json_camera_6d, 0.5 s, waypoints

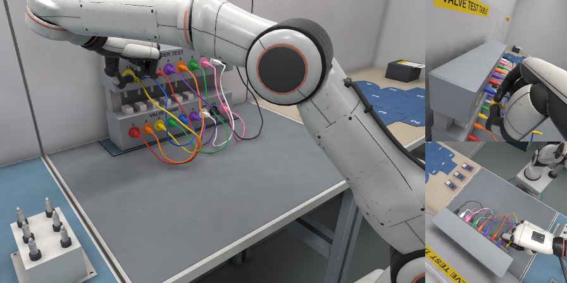R -190 -151 849, -3 60 80, 76 -50 41, 0, tips 25 52 155, 26 79 157, 9 64 90, -14 61 80, -31 59 73. Base. Camera 1312, 1 -89 -45
{"arm": {"position": [-0.190, -0.151, 0.849], "rotation": [-0.649, -0.620, 0.442, 0.761, -0.505, 0.408], "gripper": 0.000, "thumb": [0.025, 0.052, 0.155], "index": [0.026, 0.079, 0.157], "middle": [0.009, 0.064, 0.090], "ring": [-0.014, 0.061, 0.080], "little": [-0.031, 0.059, 0.073]}, "base": [0.000, 0.000, 0.000]}

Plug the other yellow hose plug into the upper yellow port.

{"arm": {"position": [-0.196, -0.154, 0.853], "rotation": [-0.644, -0.614, 0.456, 0.765, -0.498, 0.408], "gripper": 0.000, "thumb": [0.026, 0.056, 0.153], "index": [0.027, 0.075, 0.154], "middle": [0.009, 0.064, 0.090], "ring": [-0.014, 0.061, 0.079], "little": [-0.031, 0.059, 0.073]}, "base": [0.000, 0.000, 0.000]}
